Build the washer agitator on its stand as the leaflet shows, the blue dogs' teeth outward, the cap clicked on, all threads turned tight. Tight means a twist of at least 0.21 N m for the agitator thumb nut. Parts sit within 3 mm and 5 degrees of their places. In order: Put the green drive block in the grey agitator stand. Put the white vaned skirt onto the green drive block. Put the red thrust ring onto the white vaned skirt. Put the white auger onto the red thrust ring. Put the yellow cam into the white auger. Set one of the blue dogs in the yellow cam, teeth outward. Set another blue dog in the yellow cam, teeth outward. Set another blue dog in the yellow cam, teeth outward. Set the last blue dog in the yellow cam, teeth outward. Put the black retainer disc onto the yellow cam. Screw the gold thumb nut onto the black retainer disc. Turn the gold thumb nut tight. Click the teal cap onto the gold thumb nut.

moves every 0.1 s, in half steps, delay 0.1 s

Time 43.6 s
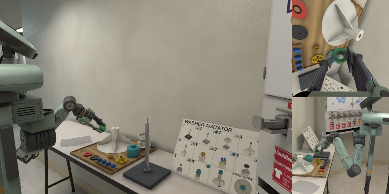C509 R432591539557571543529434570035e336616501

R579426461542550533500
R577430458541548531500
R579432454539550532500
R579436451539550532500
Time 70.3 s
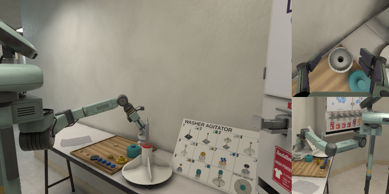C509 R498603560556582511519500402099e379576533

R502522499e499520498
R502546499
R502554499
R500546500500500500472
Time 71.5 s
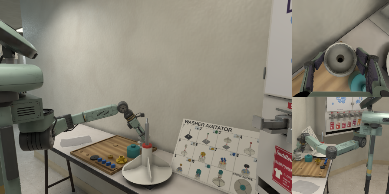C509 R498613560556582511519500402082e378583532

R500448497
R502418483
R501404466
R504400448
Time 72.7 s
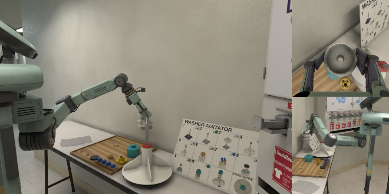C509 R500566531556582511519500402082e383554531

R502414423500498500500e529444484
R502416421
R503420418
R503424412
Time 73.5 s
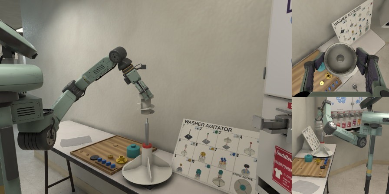C509 R501535495556582512520500402082e399532524

R502508452e523502497
R502512480499500498500e515512503
Re508510504
hold
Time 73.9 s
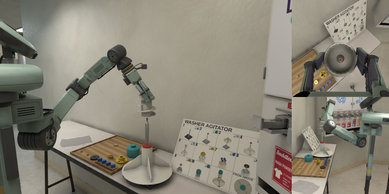C509 R502535484556582512520500402082e404530522

hold
R501518502
R504540502
R504556502
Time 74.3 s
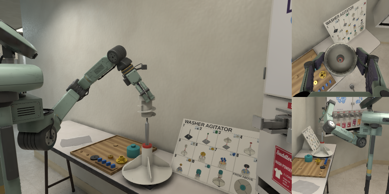C509 R502537484556582511520500402082e404532523

R500568500
R498584501
R500598500
R500600500
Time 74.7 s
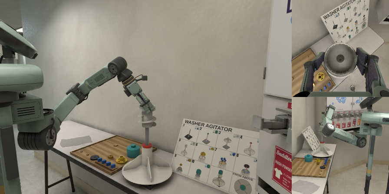C509 R502551484557582512521500402082e402538526

R499590498e494546515
R497568500e499540511
R497544500e498524507
R497520500
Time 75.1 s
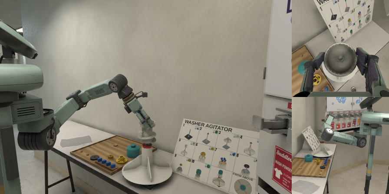C509 R503570484557582512520500402082e400548529

R500508500500500500517
hold
hold
hold
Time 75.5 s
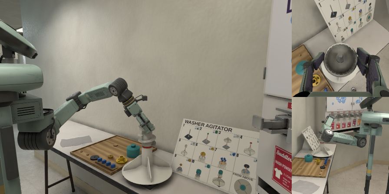C509 R502573484557582512521500402085e399549530

hold
hold
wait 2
R475500492
R447502486
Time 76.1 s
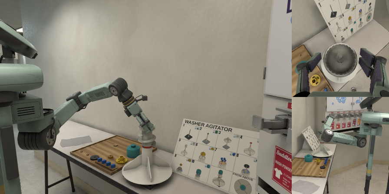C509 R502573484556582511521500402099e399549530

R423508485
R412516489501500502460
R420528506500502503460
R439542529500504503460
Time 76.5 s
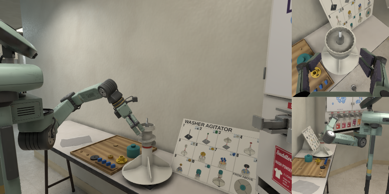C509 R488575481557582512520500402099e389551531

R453560553498506501460
R460574568500508503460
R467578573500508503468
R468584575500508503500
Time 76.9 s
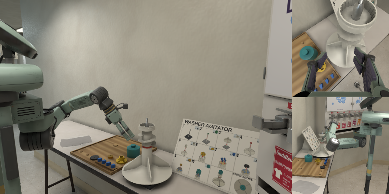C509 R477586491556582509516500401069e371565532

R470586574500508503500e427592474
R470586571500508503500e431584469
R469584566500508503500
R465582565500508503500
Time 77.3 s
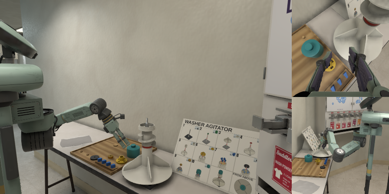C509 R471604506556583505510500400046e355584526

R468566549501508502500
R475546533501506502500
R487524516501504502500
R495508507
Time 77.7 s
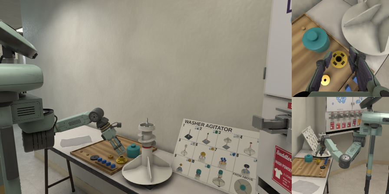C509 R465618516555583502504500400046e345594519

hold
hold
R500518500
R500536500
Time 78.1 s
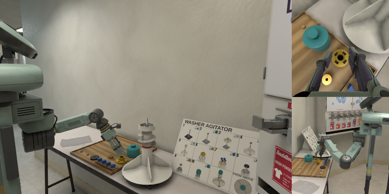C509 R464619517555584502503500400046e344595518

R500542500
R500534500500500500475
R500522500
R500510500
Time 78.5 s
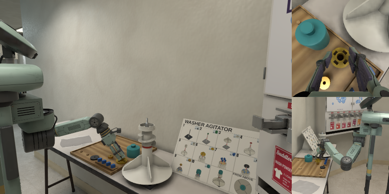C509 R464626517555584502503500400046e343599516

hold
hold
hold
hold
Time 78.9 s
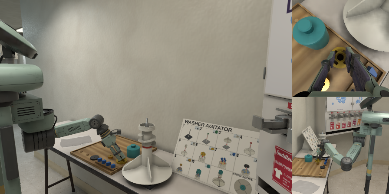C509 R464628517555584502503500400028e343599516

R500500500500500500493
hold
hold
R500476500
R503450497
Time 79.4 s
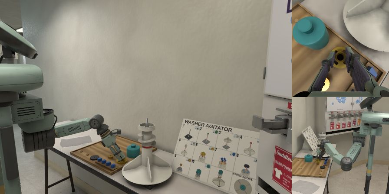C509 R464628517554584502503500400027e343599516

R512422490
R523408481
R534398475
R537400473
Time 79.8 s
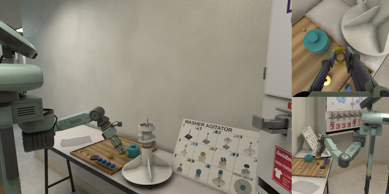C509 R466613515554584502504500400027e348590521

R538398471
R537400470
R536402471
R538400471e565430517
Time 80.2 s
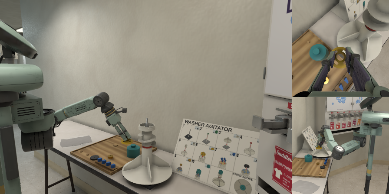C509 R473595510554584502503500400027e360575529

R538398471e566428511
R537402473500498500500e559430506
R537398473
R537400470
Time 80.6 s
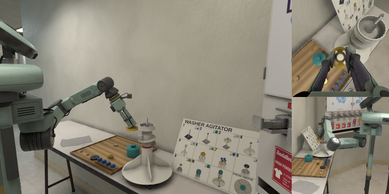C509 R482571504554584502504500400027e373560531

R542410460
R549420450
R558444438
R559468434
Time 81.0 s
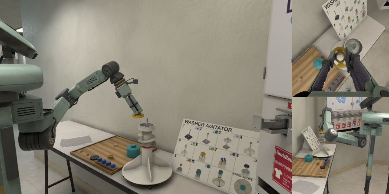C509 R491552495554584502504500400027e386543529

R545496448
R526512469
R510512487
hold
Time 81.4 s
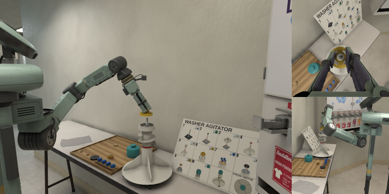C509 R500549484554584503504500400027e398536525

hold
hold
R501520502500498500500
R504540502
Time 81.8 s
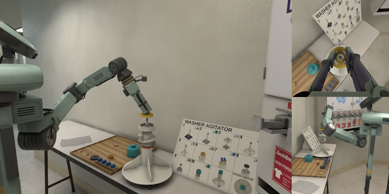C509 R501550484554584502504500400027e398536526

R504554502
R501560502
R500552500
R498538501
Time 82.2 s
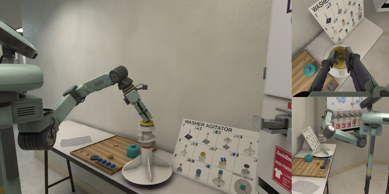C509 R501561484554584503505500400027e397540527

R499520498
R499510498500500500510
hold
hold
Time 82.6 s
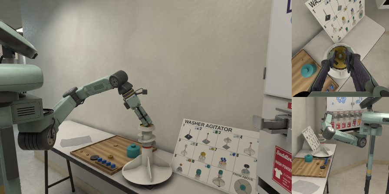C509 R501565484554584503505500400030e396543528

hold
hold
hold
R479488499501502502500e490506503
R458480498499508506500e475506505
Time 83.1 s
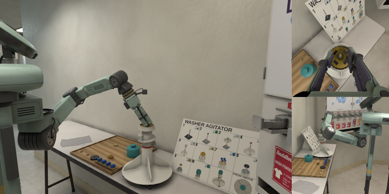C509 R501565484554584503505500400037e396543528

R437494502501522517500e474512506
R427518505503536529500
R425550507504542533500
R425578509507540533500
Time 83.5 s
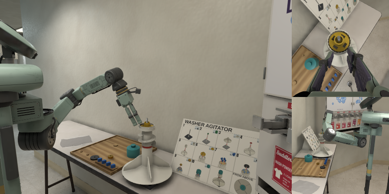C509 R488566484542590495487501401037e391545529

R428594510508536529500
R436598511507532525500
R440600512509530524500
R445598519509528521500
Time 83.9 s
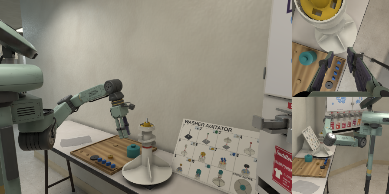C509 R473585486522597492462501407037e386555532

R446600523509528521500
R449598526509526521500
R455596527511524520500
R459594526510522515500e479538499
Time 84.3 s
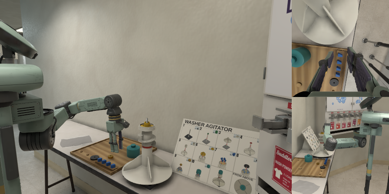C509 R462606491506600496445500417037e380564533

R473580517508514509500e484538500
R486560509504506505500
R497532503
hold
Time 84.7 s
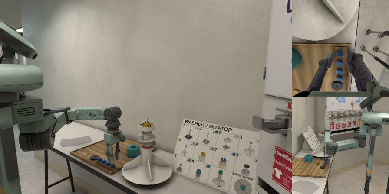C509 R457622494500600500437500422037e377571533

hold
hold
hold
R500512500
R500526500
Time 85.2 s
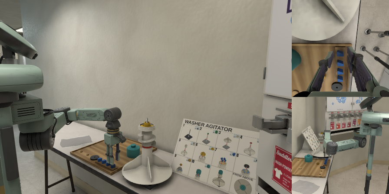C509 R457622494500600500437500422037e376572533

R500532500
R500528500
R500518500
R500508500500500500478
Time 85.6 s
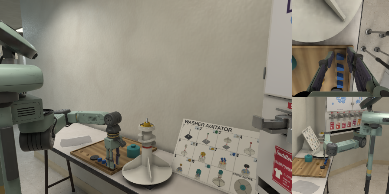C509 R457628494500600500437500422037e376575532

hold
R500502500
hold
hold
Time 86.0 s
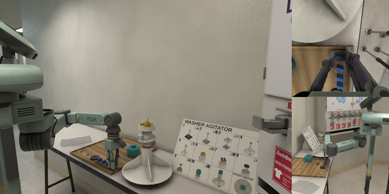C509 R457629494500600500437500422022e376575532

hold
hold
hold
R500476500
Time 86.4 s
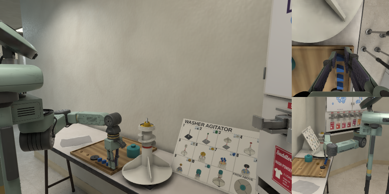C509 R457629494500600500437500422021e376575532

R503450500
R507424497
R516406492e520418499
R531400485e540406496
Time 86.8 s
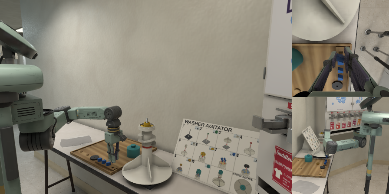C509 R458617494500600500437500422021e377570533

R543400480
R549404478
R546404481e548412479
R546402481e543408473
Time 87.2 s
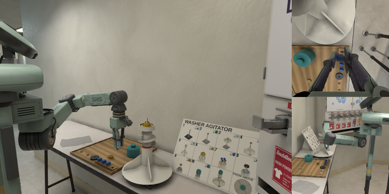C509 R467596490500600500437500422021e387553531

R547402482
R550406482
R551406484
R553410483e567466474
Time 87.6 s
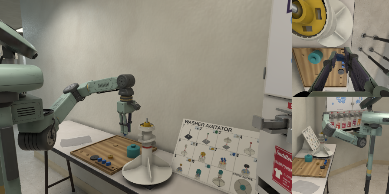C509 R477576486500600500437499422021e397537526

R560414482e571470470
R569420483
R576426482
R580436484
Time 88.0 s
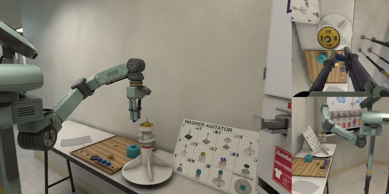C509 R490557483499600499437499422021e412529519

R581450486
R567480487
R549508491
R529534497
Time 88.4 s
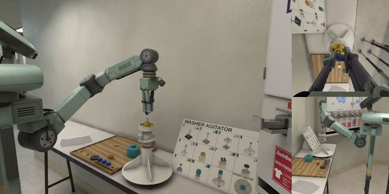C509 R505549479499600500437499422021e427524509

R516550500
R506554501
R500546500
R500526500
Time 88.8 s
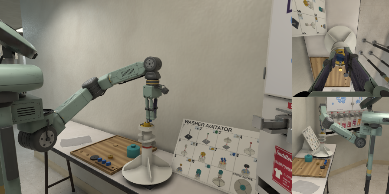C509 R508559479500600500437500422021e430528510

hold
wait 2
R500502500
R500506500
R502510499
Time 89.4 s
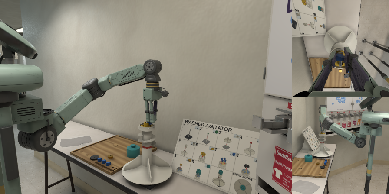C509 R508561479500600500437500422021e429529511

R502512499
R500510500
R500510500
R500510500
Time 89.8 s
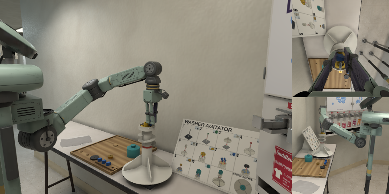C509 R509563479500600500437500422021e429530512

R500510500
R500510500
R500510500
R500508500500500500510
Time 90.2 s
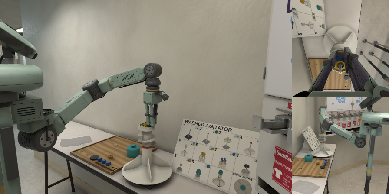C509 R509565479500600500437500422021e429531512

R500504500500500500508
hold
hold
hold
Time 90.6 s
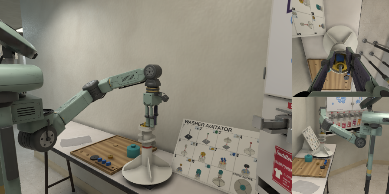C509 R509566479500600500437500422029e429531513

hold
R498476501
R494452502500500500507
R483438501
R468442502
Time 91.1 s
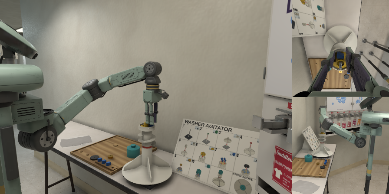C509 R508562479500600500437500422029e429529512

R444462504
R421486505
R408518508
R408544510
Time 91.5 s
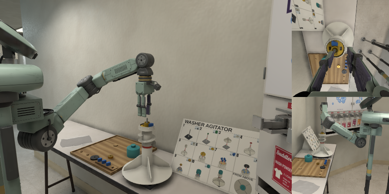C509 R497553480500600500437500422036e420525514

R419570512
R428586512
R439590516
R444594523
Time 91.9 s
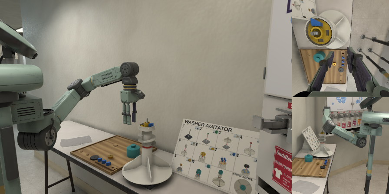C509 R480566482500600500437501422036e404532523

R447594527
R449594529
R450592530
R450596533
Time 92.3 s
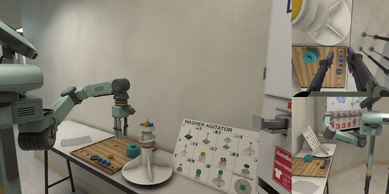C509 R470583486500600500437500422036e391543529

R452592534
R452592534
R454592535
R455588534
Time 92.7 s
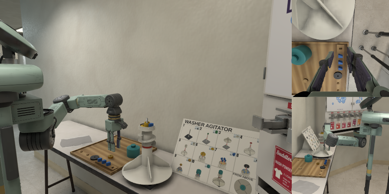C509 R460603493500600500437500422036e377556531

R463570527
R474548519
R486524511
R495508504
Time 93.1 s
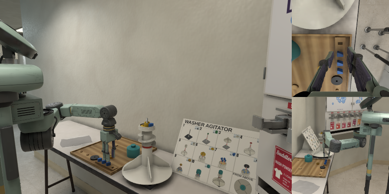C509 R451621500500600500437500422036e366565530

hold
hold
R501512502
R501526502e501518502
